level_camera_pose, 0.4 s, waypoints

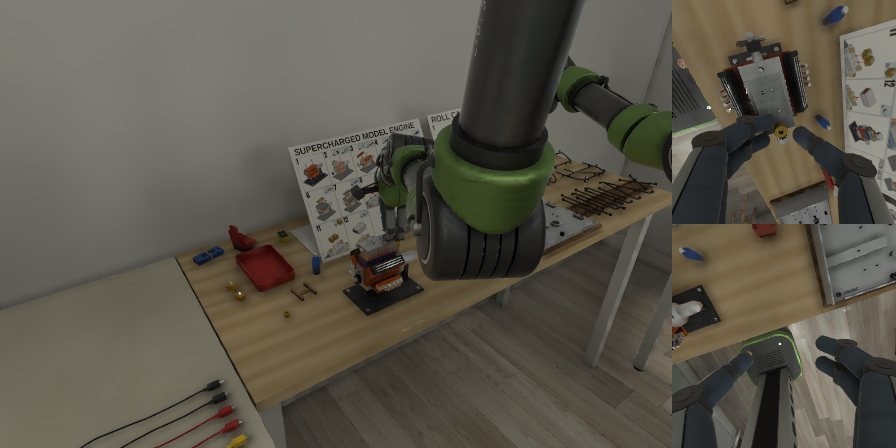R 352 411 856, 0 100 0, 95 0 30, 65, tips 0 -42 145, 12 40 146, -12 40 146. L 99 479 812, -1 98 20, -19 -20 96, 20, tips 0 18 145, 12 -17 146, -12 -22 147. Base. Camera 1421, -1 50 87, 100 3 0
R588603464500600500595500530065t500500500i500500500m500500500 L525620453499598520481480596020t500500500i500500500m500500500 B500500500

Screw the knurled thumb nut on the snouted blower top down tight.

L524619453499599511415494553018i500500501m500504500
